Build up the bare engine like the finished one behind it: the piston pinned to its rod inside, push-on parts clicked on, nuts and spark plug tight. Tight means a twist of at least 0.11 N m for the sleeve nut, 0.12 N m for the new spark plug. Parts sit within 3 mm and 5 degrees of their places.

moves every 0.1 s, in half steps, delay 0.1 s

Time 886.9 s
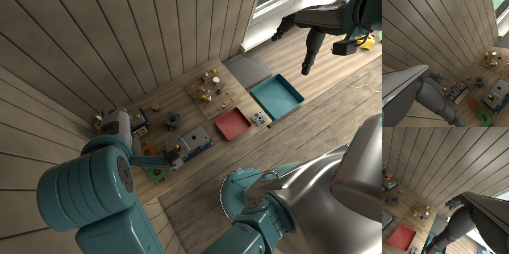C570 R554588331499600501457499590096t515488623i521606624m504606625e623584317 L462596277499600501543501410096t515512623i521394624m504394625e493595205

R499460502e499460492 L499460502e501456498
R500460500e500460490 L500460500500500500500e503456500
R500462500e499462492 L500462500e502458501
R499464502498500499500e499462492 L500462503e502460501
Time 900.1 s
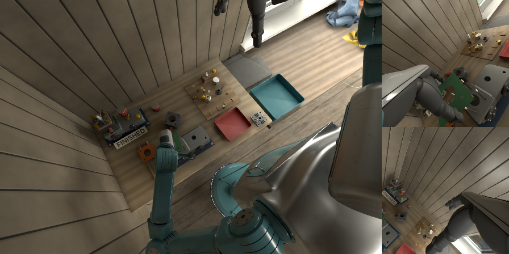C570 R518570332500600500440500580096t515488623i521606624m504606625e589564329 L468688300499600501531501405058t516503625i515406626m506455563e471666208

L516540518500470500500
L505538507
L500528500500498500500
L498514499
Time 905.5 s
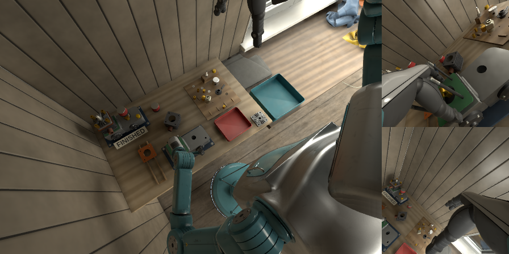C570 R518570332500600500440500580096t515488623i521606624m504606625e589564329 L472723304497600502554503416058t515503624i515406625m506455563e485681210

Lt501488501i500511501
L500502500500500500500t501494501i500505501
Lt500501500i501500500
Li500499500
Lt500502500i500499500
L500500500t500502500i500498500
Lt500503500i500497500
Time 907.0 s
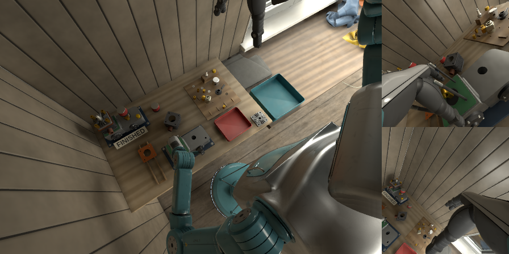C570 R517570332500600500440500580096t515488623i521606624m504606625e589564329 L472721304497600502554503416068t515510624i515397624m506457575e485680210

L500422500m500500499
L500418500
L500420500
L500422500m500500499
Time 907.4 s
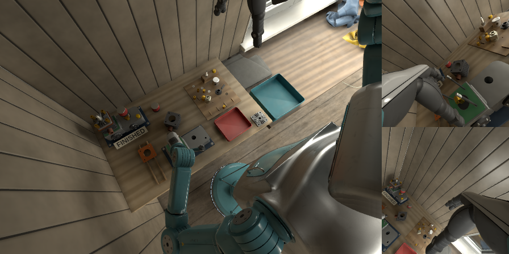C570 R518570332500600500440500580096t515488623i521606624m504606625e589564329 L472705304497600502555503416068t515510624i515397624m506457575e481678212

L500436500
L500454500
L500472500
L500484500
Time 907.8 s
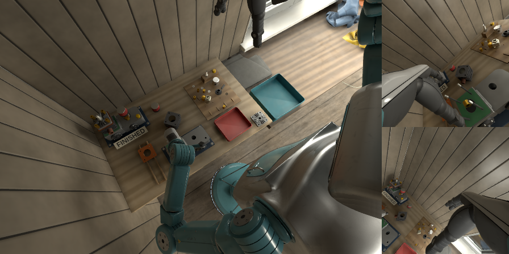C570 R518570332500600500440500580096t515488623i521606624m504606625e589564329 L472693304497600502555503416068t515510624i515397624m506456574e476675216

L500492500
hold
hold
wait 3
B500500508
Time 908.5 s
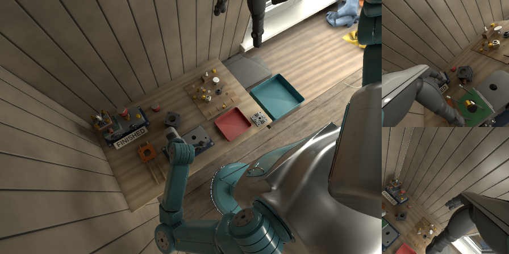C570 R518570332500600500440500580096t515488623i521606624m504606625e589564329 L472691304497600502555503416068t515510624i515397624m506456574e476674217

B500500523
B499500540
B499500553
B499500561
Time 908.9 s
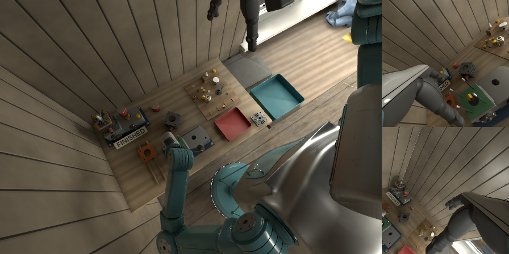C570 R513570327500600500435500576096t515488623i521606624m504606625e585564329 L469691297497600501560503420068t515510624i515397624m506456574e478674210

B499500565
B499500563
B499500556
B499500545
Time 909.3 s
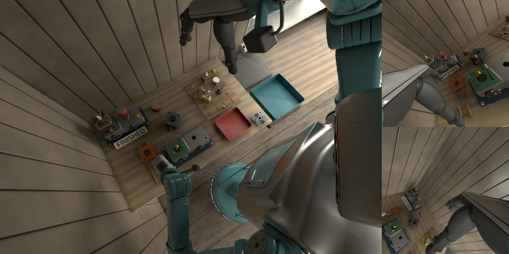C570 R500570312500600500422500562096t515488623i521606624m504606625e571564327 L463691273497600501574503433068t515510624i515397624m506456574e489674190

B500500530
B500499513
hold
hold
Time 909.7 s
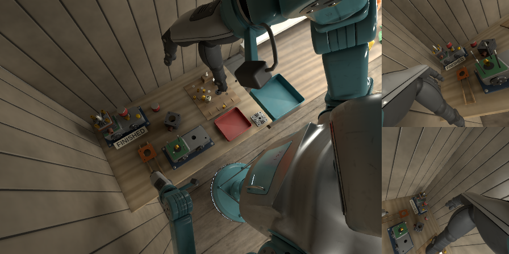C570 R495570302500600500416500554096t515488623i521606624m504606625e564564325 L462691261496600501580503441068t515510624i515397624m506456574e497674180

L500500500
hold
hold
hold
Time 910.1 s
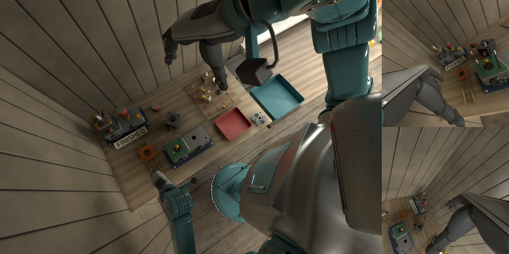C570 R496570303500600500416500554096t515488623i521606624m504606625e564564325 L463691261496600500580503440068t515510624i515397624m506456574e496674181

hold
hold
hold
hold
hold
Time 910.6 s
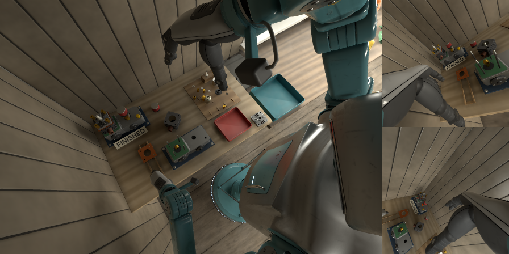C570 R496570303500600500416500554096t515488623i521606624m504606625e564564325 L463691261496600500580503440068t515510624i515397624m506456574e496674181

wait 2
R496504499494500501500
R488510498486500502500
R478518498476502504500
R471526497465504505500e494518539
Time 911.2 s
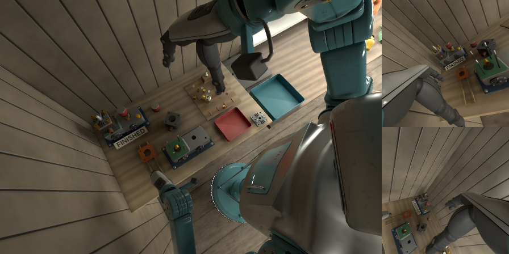C570 R495571303499600495416502554096t515488623i521606624m504606625e564565327 L463691261496600501580503440068t515510624i515397624m506456574e496674181

R467532494454506507500e494524552
R465534493442508505500e493534561
R463536491431512503500e491544569
R463536491419518499500e493554576
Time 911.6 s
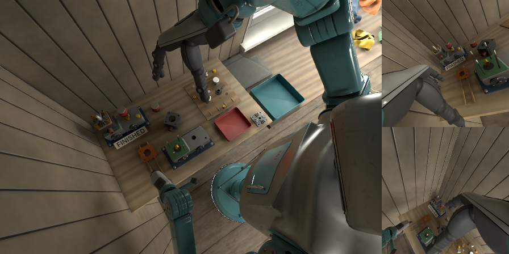C570 R487577300494591459418519554096t515488623i521606624m504606625e562570336 L463691261496600500580503440068t515510624i515397624m506456574e497674181

R467532494408524493500e496562582
R470526502399530486500e499574584
R474520513391534477500e508584586
R478518528383538468500e517592585
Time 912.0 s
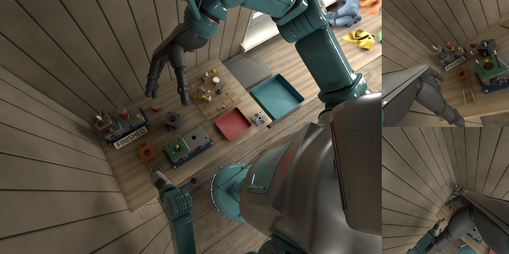C570 R480582297486546412431559542096t515488623i521606624m504606625e561583353 L463691261496600501580503440068t515510624i515397624m506456574e496674181

R481516546376542457500e526598582
R483520569370544445500e536604577
R484528590368542435500e549604570
R488544608364542430500
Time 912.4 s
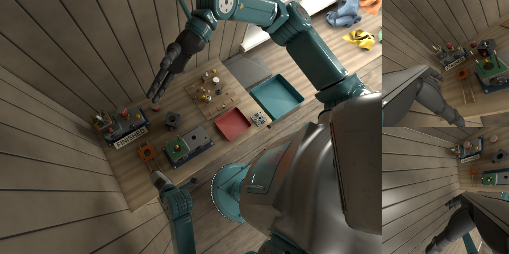C570 R475583309458470414464592485096t515488623i521606624m504606625e566603370 L463691261496600501580503440068t515510624i515397624m506456574e496674181

R491562623362540423500
R497584631362538420500
R506608633362536420500
R519628630363536421500
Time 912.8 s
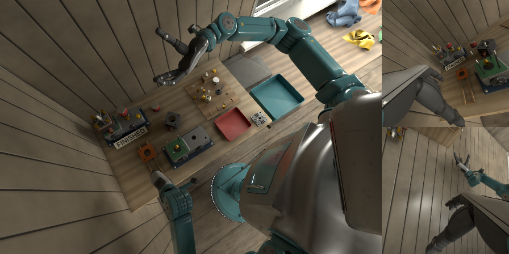C570 R472597337416450480491549413096t515488623i521606624m504606625e580624381 L463691261496600501580503440068t515510624i515397624m506456574e496674181

R532644620368536425500
R546656606373538429500
R560662589379540434500
R572660573387542440500e588530499
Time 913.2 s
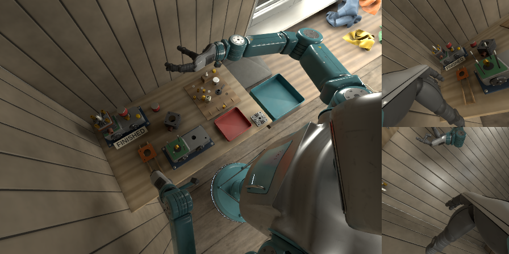C570 R479630363405509530469466411096t515488623i521606624m504606625e600638385 L463691261496600501580503440068t515510624i515397624m506456574e496674181

R580654557396544445500e582514497
R587640542406544451500e576504494
R588628527418542455500
R586610517432540461500
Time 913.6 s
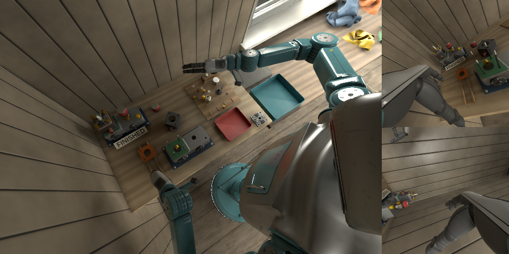C570 R498663374429565528429438466096t515488623i521606624m504606625e617642384 L463691261496600501580503440068t515510624i515397624m506456574e496674181

R579592510443538465500
R569574504454532471500
R557556499465526477500
R541538500477518484500
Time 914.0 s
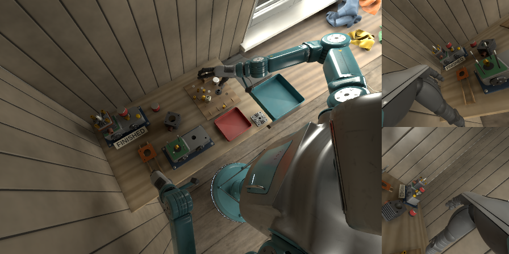C570 R514683375453587513413451509096t515488623i521606624m504606625e628641382 L463691261496600500580503440068t515510624i515397624m506456574e496674181

R524522499488512490500
R510510500
hold
hold
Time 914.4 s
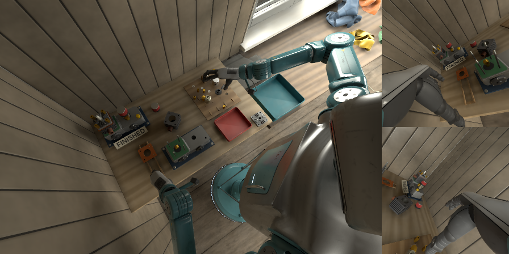C570 R519687375459591509411458520096t515488623i521606624m504606625e631640382 L463691261496600500580503440068t515510624i515397624m506456574e496674181

hold
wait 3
R501510511498496496500t500501500i500499500m500499500 L490510502500508500500
R504526527499494492500t500506501i500494501m500493500 L481522505498518499500
R507548549500490484500t500511501i500489501m500488500 L472532506500528497500
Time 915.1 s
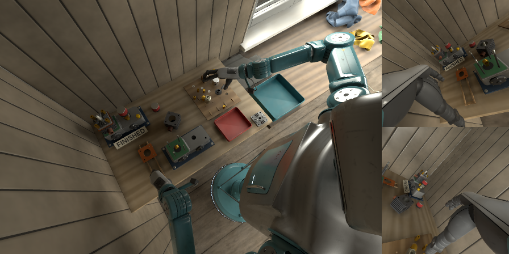C570 R520688377461592508410460518096t515489623i521604625m504606625e631640382 L461693261496600500578503437068t515510624i515397624m506456574e496674181

R509564566499486479500t500515501i500486501m500488500 L467538509500534497500
R510568574498486478500t500513500i500488500m500488500 L466540511500534497500
R510568574499486479500t500512500i500489500m500488500 L467538509500534497500
R510568574500486477500t500512500i500489500m500488500 L471532507500530497500
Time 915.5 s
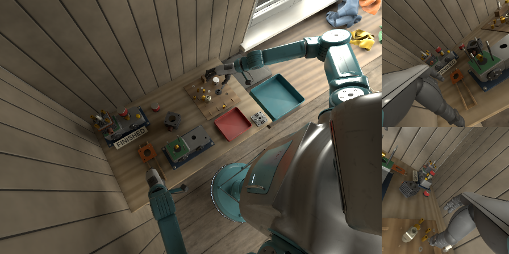C570 R522702390474596504404474510069t515505624i521589626m504590625e627638383 L455700263499600500561501421068t515510624i515397624m506456574e495672179

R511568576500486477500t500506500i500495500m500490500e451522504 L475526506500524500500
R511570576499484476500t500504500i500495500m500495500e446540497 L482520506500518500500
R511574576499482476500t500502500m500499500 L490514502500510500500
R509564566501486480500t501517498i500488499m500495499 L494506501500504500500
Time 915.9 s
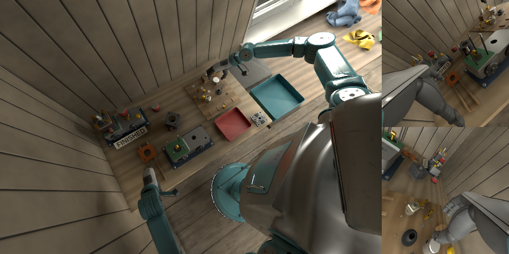C570 R525716405490600501400490499052t515513624i521580626m504580625e617642384 L450706265500600500547500412068t515510624i515397624m506456574e493671180

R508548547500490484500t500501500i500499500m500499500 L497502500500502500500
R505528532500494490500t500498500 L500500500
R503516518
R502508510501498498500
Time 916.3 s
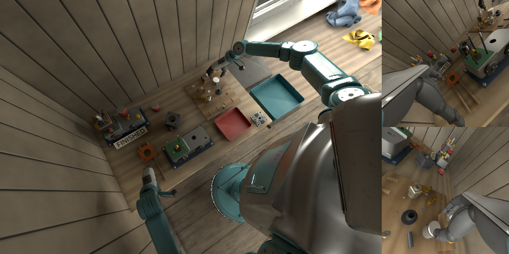C570 R526725414499600499400499492046t515517624i521578626m504578625e605649382 L450706265500600500546500411068t515510624i515397624m506456574e493670181

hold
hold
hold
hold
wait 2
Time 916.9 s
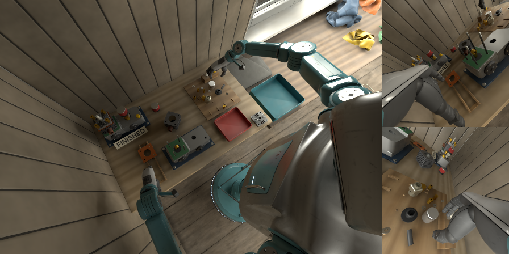C570 R527726415500600500400500491048t515515624i521578626m504578625e603650382 L450706265500600500546500411068t515510624i515397624m506456574e493671180

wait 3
R489502488500494500500t500499500i500501500m500501500
R478504477501486498500t500496500i500504500m500504500
R471504472501482498500
R473504473500482500500
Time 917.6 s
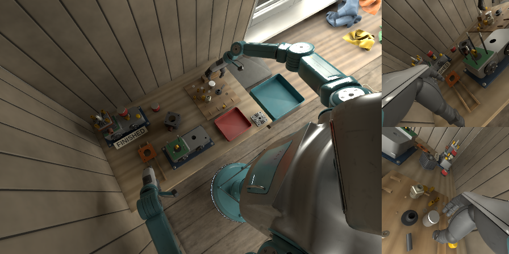C570 R525726413500600500401500487050t515514624i521580626m504580625e601651381 L450706265500600500546500411068t515510624i515397624m506456574e493671180

R479502481500486500500
R488502490500492500500
hold
hold
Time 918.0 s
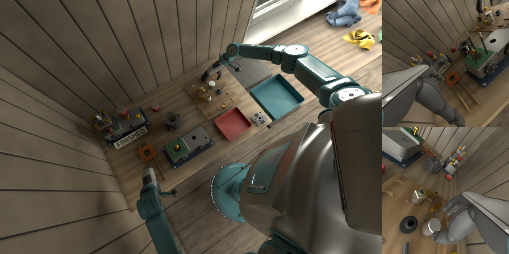C570 R520727409500600500403500477055t515512624i521582626m504582625e597652380 L450706265500600500546500411068t515510624i515397624m506456574e493671181

hold
hold
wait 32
R501506498500508500500
R501514498500520500500
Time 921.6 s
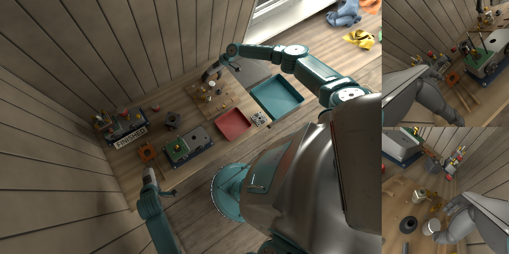C570 R520727409500600500403500477055t515512624i521582626m504582625e597652380 L450706265500600500546500411068t515510624i515397624m506456574e493671180

R500522500500530500500
R498528499499532502500
R501536498499524502500
R501538498500512500500
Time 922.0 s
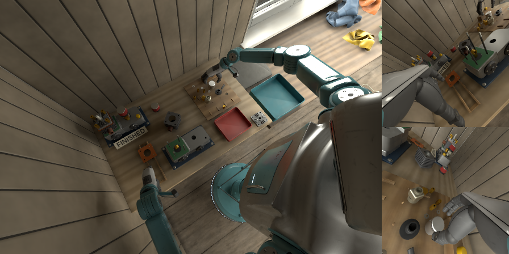C570 R520732408500600500400500497055t515512624i521582626m504582625e599653380 L450706265500600500546500411068t515510624i515397624m506456574e493671180

R500528500
R498516499
R499506502
hold
